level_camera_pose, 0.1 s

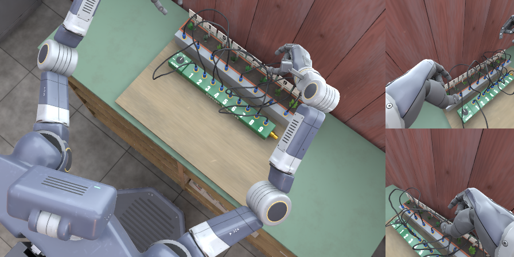R 248 1037 503, -49 82 29, 40 -9 91, 24, tips 15 19 124, 15 74 125, 6 44 74, -10 40 66, -21 39 60. L -58 1040 689, 37 84 -40, -82 9 -57, 24, tips 15 -20 125, 15 -74 126, 6 -44 74, -10 -40 66, -22 -39 60. Base. Camera 1363, 1 96 28, 100 -1 0
R562759376451582529540491591024t500500500i500500500m500500500r500500500l500500500 L485760422537584460418509443024t500500500i500500500m500500500r500500500l500500500 B500500500

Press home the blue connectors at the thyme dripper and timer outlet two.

R561754370451582529540491591024t500501500 L480754421537584460418509443024t500499500l501500500
